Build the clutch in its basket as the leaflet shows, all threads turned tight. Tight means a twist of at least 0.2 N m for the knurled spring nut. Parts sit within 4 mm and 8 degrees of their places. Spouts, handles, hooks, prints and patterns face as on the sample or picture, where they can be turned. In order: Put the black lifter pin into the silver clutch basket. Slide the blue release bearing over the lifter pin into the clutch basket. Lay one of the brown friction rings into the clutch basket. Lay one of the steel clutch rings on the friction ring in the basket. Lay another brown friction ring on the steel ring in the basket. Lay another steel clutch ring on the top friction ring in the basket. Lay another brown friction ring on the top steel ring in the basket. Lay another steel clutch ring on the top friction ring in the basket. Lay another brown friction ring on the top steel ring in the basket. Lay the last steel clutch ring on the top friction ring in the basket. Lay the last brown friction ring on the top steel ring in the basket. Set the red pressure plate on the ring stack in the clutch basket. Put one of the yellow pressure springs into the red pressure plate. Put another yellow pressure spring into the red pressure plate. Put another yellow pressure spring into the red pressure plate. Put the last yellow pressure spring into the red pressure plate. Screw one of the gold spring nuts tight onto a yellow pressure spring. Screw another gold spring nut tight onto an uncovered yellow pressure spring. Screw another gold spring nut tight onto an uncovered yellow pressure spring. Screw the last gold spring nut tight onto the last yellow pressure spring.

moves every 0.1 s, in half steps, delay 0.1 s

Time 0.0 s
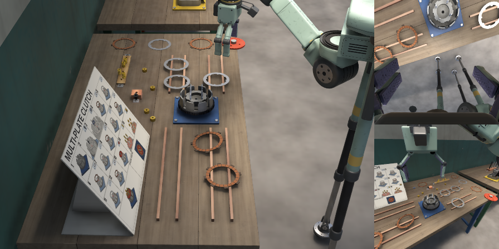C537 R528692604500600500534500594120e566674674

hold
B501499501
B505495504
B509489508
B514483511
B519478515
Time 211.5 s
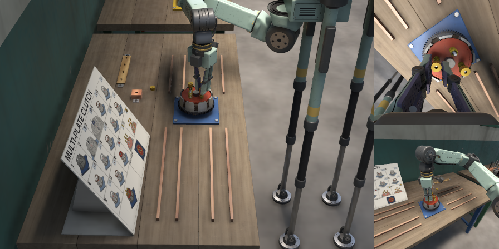C537 R508736614500600500423500564016e501693702

R502500500500612500500e515466507
R502500500500612500500e508484503
R502500498500612500500e502496500
R502500498500612502500e502494500
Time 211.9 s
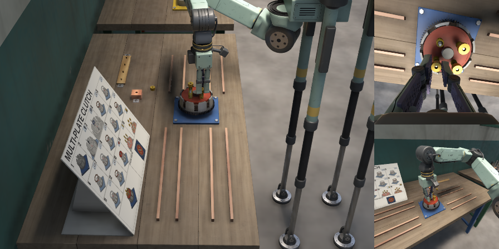C537 R508736614500600500495500600016e504686704

R500500498500612502500e498504500
R500500498500612500500e498504500
R500500498498612500500e498506500
R500500498498612500500e502496502
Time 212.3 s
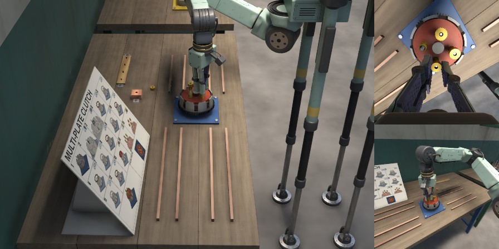C537 R509736614500600500570500572016e504686703

R500500498500614500500e500500500
R500500498500612500500e498504500
R500500498500614502500e500500502
R500500498500608502510e502496502
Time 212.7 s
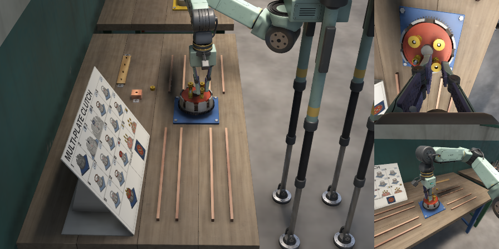C537 R509736614500600500600500500016e504686703

R500500498500570502506
R500500500500524500500
R500500502500462500500
R500500502500414500500
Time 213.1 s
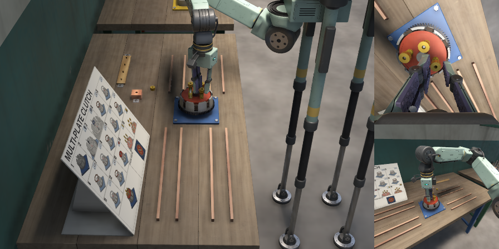C537 R509736614500600500587500450023e505685703

R500500500500392500500
R500500500500386500500
R500500500500388500500e490522495
R500502500500388500500e494514497
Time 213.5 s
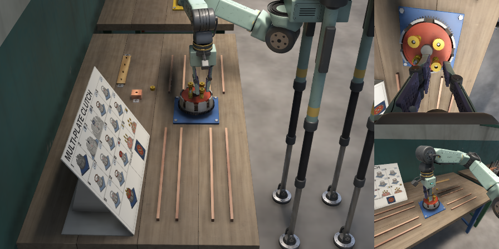C537 R509736614500600500598500519023e501693702

R500500500500388500500e500500502
R500500500500386500500e502496502
R498500502500386500500e504490502
R500500502500386500500e500500500
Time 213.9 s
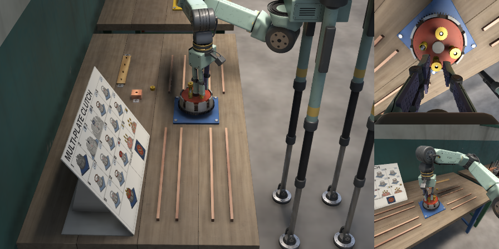C537 R509736614500600500554500584023e501694702

R500500500500386500500e500500500
R500500500500384500500e498504498
R498500500500386500500e502496500
R498500500500386500500e500502500
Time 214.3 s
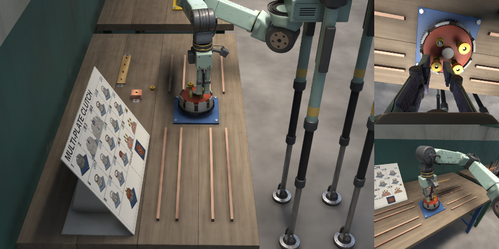C537 R509736614500600500475500597023e501694702

R498500500500384500500e500500500
R500500500500386500500
R500500500500388502500e489530491
R500500498500394500485
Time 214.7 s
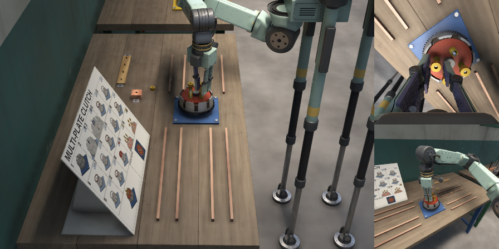C537 R508736614500600500408500539023e500698701

R500500498500428500500
R500500500500478500500
R500500502500538500500
R500500502500586500500
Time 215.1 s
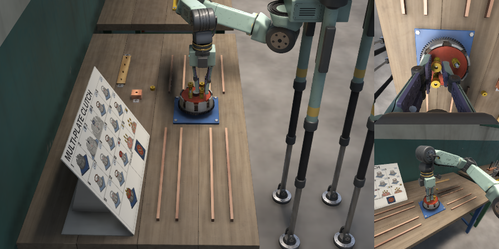C537 R508736614500600500400500499017e498701700

R500500502500612500500
R500500502502616500500e521444514
R502500502502614500500
R502500502500614500500
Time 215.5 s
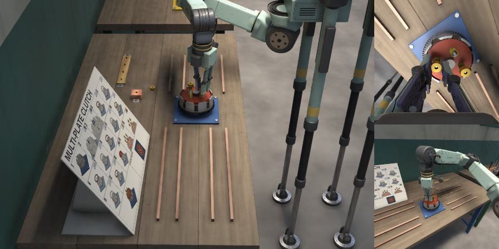C537 R508736614500600499423500564017e501693702

R502500502500614500500e514472505
R502500500500616500500e506486501
R502500500500614500500e498504498
R502500500500612500500
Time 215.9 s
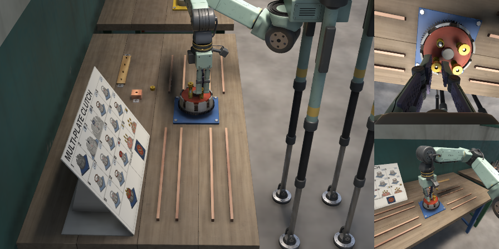C537 R508736614500600500495500600016e504686704

R502500500500614500500e500500500
R502502500500614500500e498502500
R502502498500612500500e496506498
R502502498500616500500e502494500
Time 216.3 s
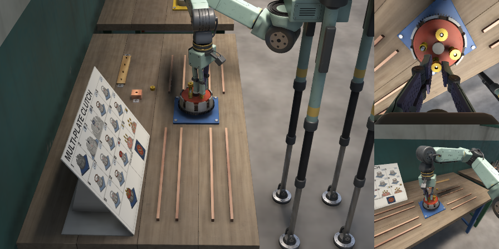C537 R508736614500600500569500573016e504686704

R502502498500614500500e500500500
R500502498498612500500e498506500
R500502498498614500500e500502500
R500502498500606500510e494510497
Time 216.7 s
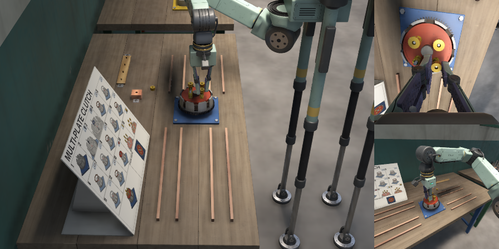C537 R509736614500600500600500499016e504686704

R500502498500572500506e492514497
R500502498498532500500
hold
hold
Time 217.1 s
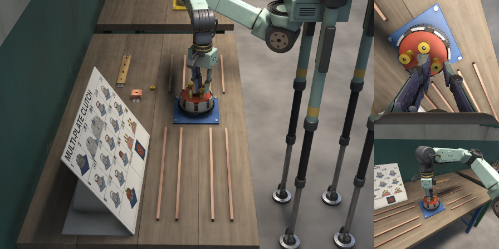C537 R509737614500600500586500449023e504687703

hold
hold
R500500500502456500500
R500500500502410500500
R500500500500390500500
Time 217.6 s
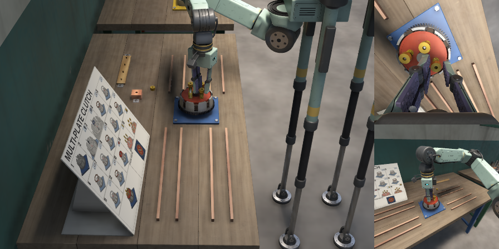C537 R509737614500600500591500459023e503689703

R500500500500388500500e492520497
R500500502500388500500e496512498
R500500502500388500500e502496502
R500500500500388500500e498504500
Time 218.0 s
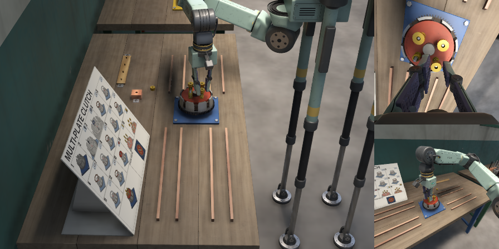C537 R509737614500600500589500545023e501694702

R498500500500388500500e502494500
R498500500500388500500e500502500
R498500500500388500500e502496502
R500500500500390500500e498506498
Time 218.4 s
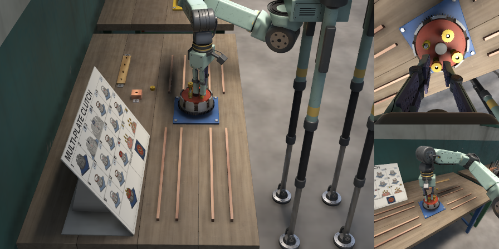C537 R508737614500600500538500592023e501694702

R500500500500388500500e502496500
R500500500500386500500e498504498
R498500500500388500500e502494500
R500500500500388500500e498506498
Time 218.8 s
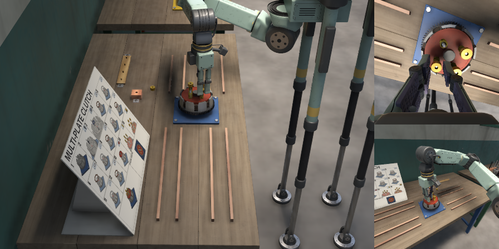C537 R508737614500600500460500592023e501694702

R500500500500390500500
R500500498500388500500e494512496
R498500498500394500485e498502498
R500500500500432500500
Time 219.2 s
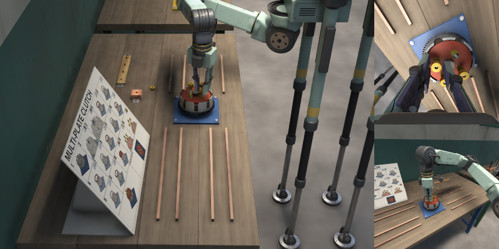C537 R508737614500600500406500534023e500697701

R500500500500476500500
R500500500500538502500
R500500500500584500500
R500500500500606500500
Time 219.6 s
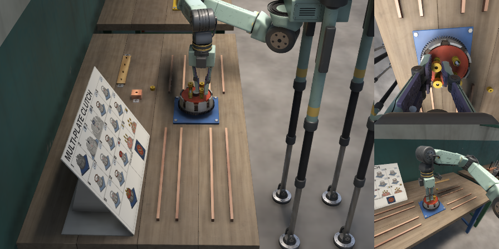C537 R508737614500600500401500516017e500696702

R500500502500612500500
R500500502500612500500
R502500500500614500500e512472503
R502500500500612500500e506488501
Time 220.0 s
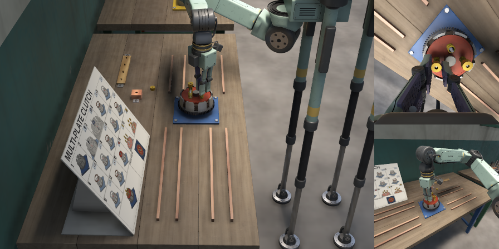C537 R508737614500600500442500581016e504687704

R502500500500610500500e500500498
R502500500500612500500e502496500
R502500500500612500500e500498498
R502500498500612500500e496506498
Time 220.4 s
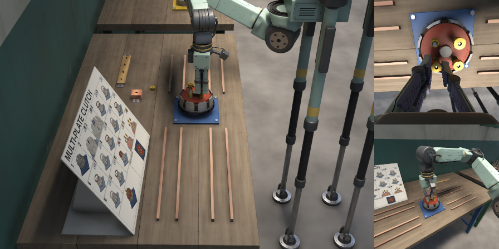C537 R508737614500600500518500598016e504686704

R502500498500612500500e498502498
R502500498500612500500e500500498
R502500498500610500500e502496500
R500500498500612500500e496506498
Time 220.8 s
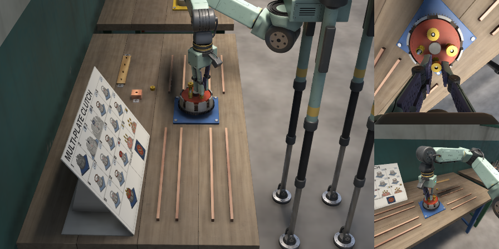C537 R508737614500600500583500555016e504686704

R500500498500610500500e500496498
R500500498500610500500e498502498
R500502498500606500510e502494500
R500500498500570500506
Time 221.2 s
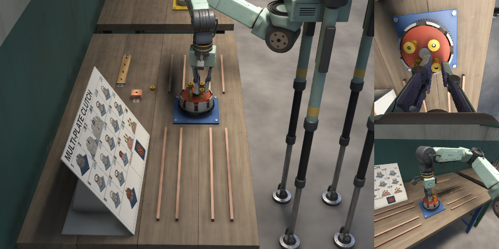C537 R509737614500600500595500468017e504685704

R500500498500522500500
R500500500500462500500
R500500502500416500500
R500500500500394500500
